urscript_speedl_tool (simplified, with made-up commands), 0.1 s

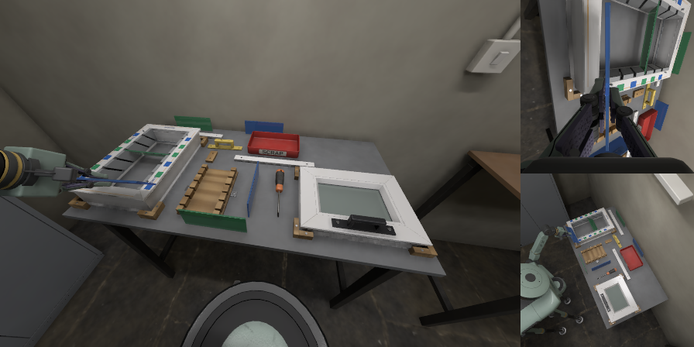R -405 313 301, 6 78 62, 6 -62 78, 4. Base. Head -4 44. Camera 488, 0 70 72, 100 0 0

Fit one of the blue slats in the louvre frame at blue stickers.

speedl(in_tool([0.044, -0.017, -0.013, -0.10, -0.09, 0.14]), a=5)
rq_move(255)
set_base([0.000, 0.000, 0.00])
set_head([0.00, 0.00])
